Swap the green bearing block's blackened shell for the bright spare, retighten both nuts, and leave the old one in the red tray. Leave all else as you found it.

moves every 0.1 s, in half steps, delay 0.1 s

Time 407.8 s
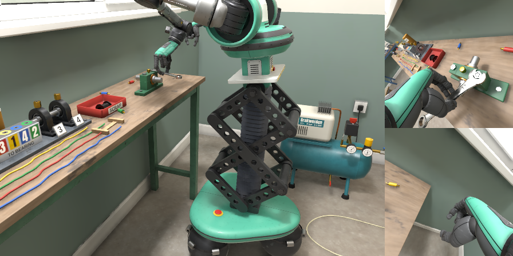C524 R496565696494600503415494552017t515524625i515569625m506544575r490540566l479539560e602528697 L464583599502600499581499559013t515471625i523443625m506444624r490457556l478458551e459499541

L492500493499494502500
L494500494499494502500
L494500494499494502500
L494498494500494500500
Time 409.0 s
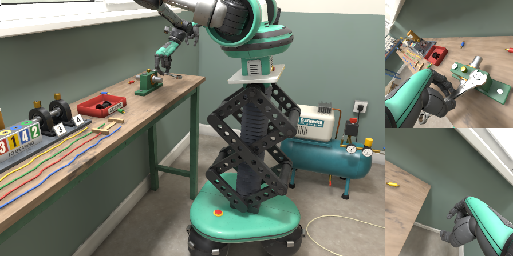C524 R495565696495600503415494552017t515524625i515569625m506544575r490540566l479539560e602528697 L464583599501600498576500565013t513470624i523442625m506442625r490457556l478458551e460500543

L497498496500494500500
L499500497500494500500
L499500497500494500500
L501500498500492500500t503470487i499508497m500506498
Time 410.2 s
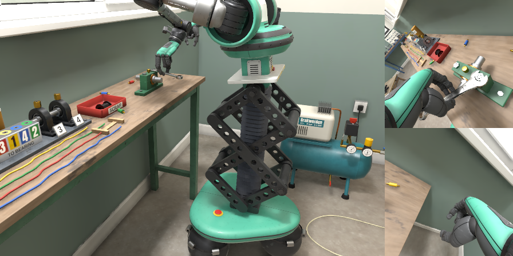C524 R495564696495600503415494552017t515524625i515569625m506544575r490540566l479539560e602528697 L465583600501600499570500571012t513467624i524440626m506440626r490457556l478458551e460501545

L505500498500496500500t505473489m500510496
L508498498
L509498496500498500500
L509500496t502492497i498510496m500508495
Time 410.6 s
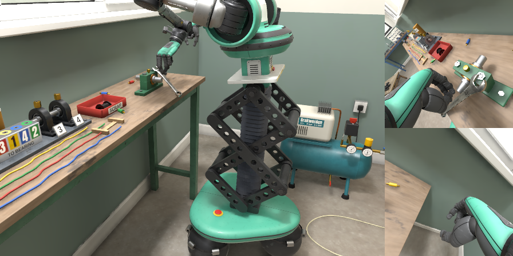C524 R495564695495600503415494552017t515524625i515569625m506544575r490540566l479539560e602528697 L466583600501600499568500573000t516450618i524445624m506445624r490457556l478458551e460501546

L509500496
L506500497t499511506i500502501m500502502r500503510l501503509
Lt499509506
Lt499507505i500503501m500502502
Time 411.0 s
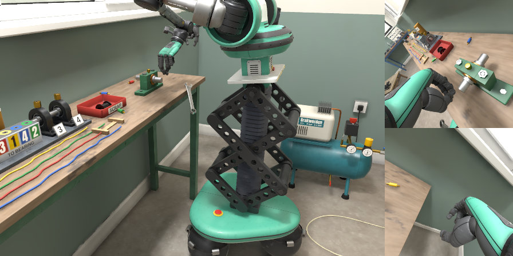C524 R495564696495600503415494552017t515524625i515569625m506544575r490540566l479539560e602528697 L468583599501600499568500573000t516454621i524446625m506447625r490460561l479461556e460501546

Lt500500502i500503500
Lt501492497i499505498m500505497r500499500l500499499
Lt502482492i497510496m499510495r500500497l500500498
Lt503477489i497512495m499512493r500500497l501500497
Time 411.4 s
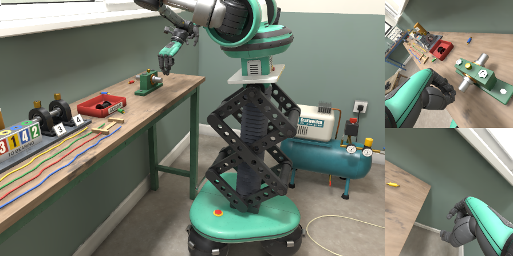C524 R495564695495600503415494552017t515524625i515569625m506544575r490540566l479539560e602528697 L468583599501600499568500573000t515457624i524449625m506449625r490460565l479461559e460501546

Lt501487495i498507498m500507497r500500497l501499497
Lt500497499i499502499m500502499r500500497l501499497
Lt500499499i499501499m498500500r500500497
Lr500499497l500500498
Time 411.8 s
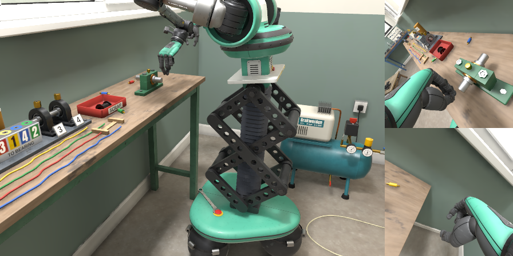C524 R495564695495600503415494552017t515524625i515569625m506544575r490540566l479539560e602528697 L468583599501600499568500573000t516457624i524449625m507450625r490460561l479460555e460501546

Li500501500r500499499l500499499
Lr500499500 B494500500
B484500500
Li499502499l500500501 B471500500
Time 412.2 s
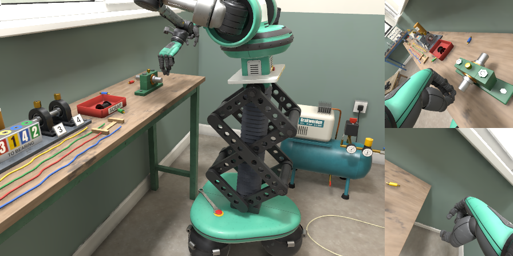C524 R496565695495600503415494552017t515524625i515569625m506544575r490540566l479539560e603528697 L468584599501600499568500573000t516458623i524449626m506450625r490459560l479459554e461501545

B459500500
B449500500
B442500499
B437500499
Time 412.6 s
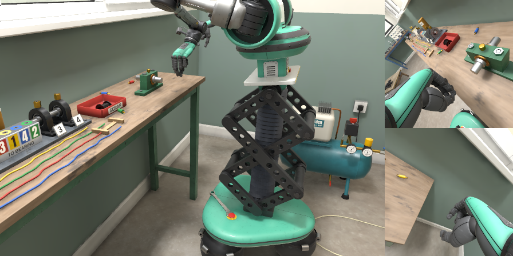C524 R514564688495600503415494552017t515524625i515569625m506544575r490540566l479539560e618528692 L486583592501600499568500573000t516458623i524449625m506450625r490459560l478459555e475501540

B434500500
B434500500
Lm500501499 B437500500
B442500499
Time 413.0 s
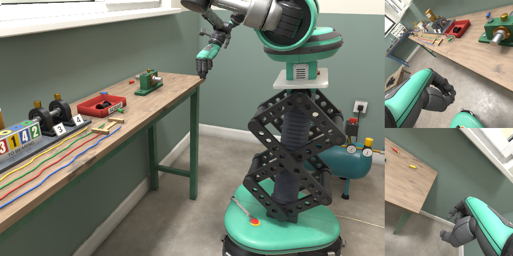C524 R540564678495600503415494552017t515524625i515569625m506544575r490540566l479539560e643528681 L512583582501600499568500573000t516458623i524449625m506450625r490459560l478459555e501501530

B450500500
Lm501502500 B459500500
B471500500
B483500499
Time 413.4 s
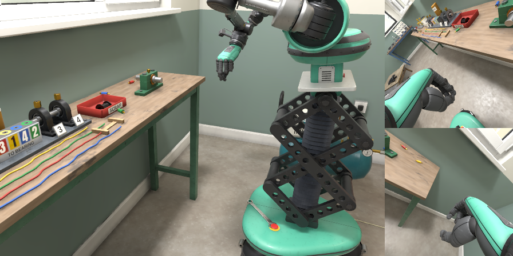C524 R559564671494600503415493552017t515524625i515569625m506544575r490540566l479539560e664528673 L531583574500600499568500573000t516458623i524449625m506450625r490459560l478459555e521501522

hold
hold
Lm499501499
hold
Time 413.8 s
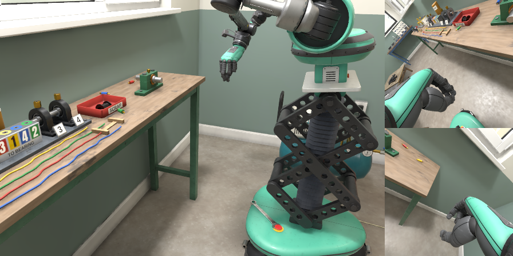C524 R561565670495600503415494552017t515524625i515569625m506544575r490540566l479539560e668528672 L533583574501600499569500573000t516458623i524449625m507450625r490459560l478459555e525501521

Li499502499
hold
hold
hold
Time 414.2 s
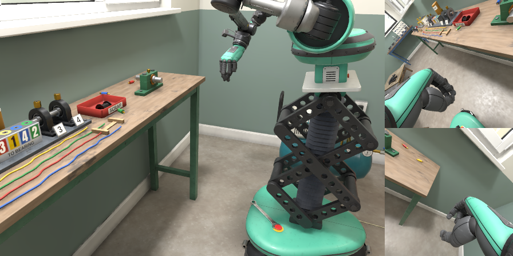C524 R561564670495600503415494552017t515524625i515569625m506544575r490540566l479539560e668528672 L533583574501600499568500573000t516458623i523449625m506450625r490459560l478459555e525501521

hold
R500508500e502492501 L500508500e496514500
R500522500e501488503 L500522500e489536499
R498540499498500499500e499496502 L500540500e482558499
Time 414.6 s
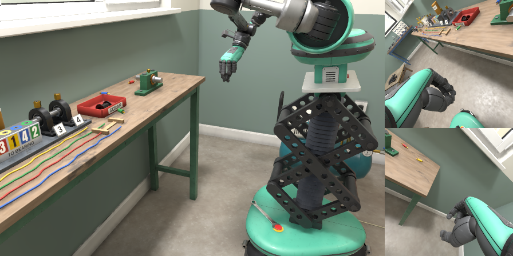C524 R561566670495600503415494552017t515524625i515569625m506544575r490540566l479539560e668527672 L533585574501600499569500573000t516458623i523449625m506450625r490459560l478459555e525502521

R497552498e497508501 L498552499499500497500e479570500
R497556498e498514499 L498554499e479570500
R500546500e499516497 L500544500e483560502
R502536501500500500500e500516496 L502534501e485550503
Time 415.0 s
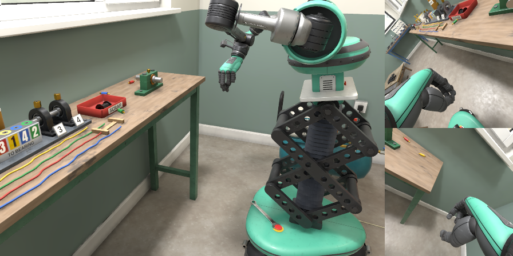C524 R561577670495600503415495552017t515524625i515569625m506544575r490540566l479539560e668528672 L533596574502600498568500573000t516458623i523449625m506450625r490459560l478459555e521516521

R503538499e500516496 L501538498e482556504
R501542498e499516493 L499542497e480564503
R498540503499502502500e499490486 L498542499e480568503
R498544503498500499500e489478487 L500536500e480566503
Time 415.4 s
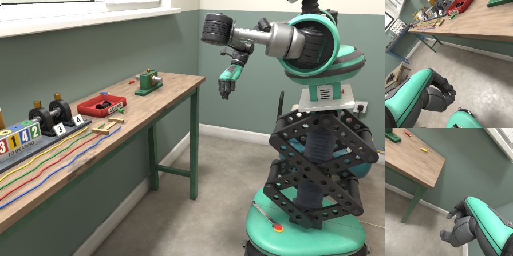C524 R561585670495600503415495553017t515524625i515569625m506544575r490540566l479539560e668531671 L533604574502600498569500573000t516458623i523449625m506450625r490459560l478459555e517528521

R497542501497498496500e486496492 L500524500501500503500e482558504
R497522501e493510496 L500508500e488534500
Le496512500
L503496499
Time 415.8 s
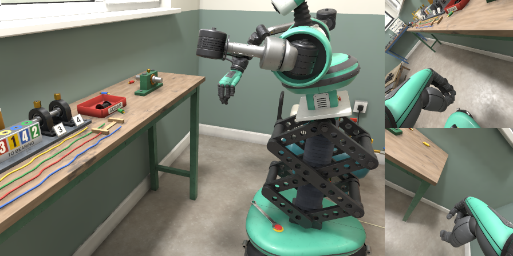C524 R560592671497600502415497552017t515524625i515569625m506544575r490540567l479539560e666530669 L533608574501600499568500573000t516458623i523449625m506450625r490459560l478459555e513540521

hold
hold
L502512501502490501500e502494508
L505526498502478501500e505488516
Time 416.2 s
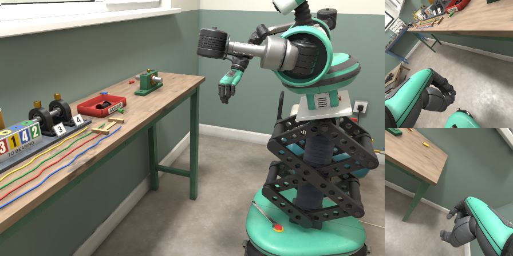C524 R560592671497600502415497552017t515524625i515569625m506544575r490540567l479539560e666530669 L533608574501600499568500573000t516458623i523449625m506450625r490459560l478459555e514539521

L509546496502460501500e508488527
L512562495500444500500e505514528
L515572494501436498500e502544522
L516578493499432497500
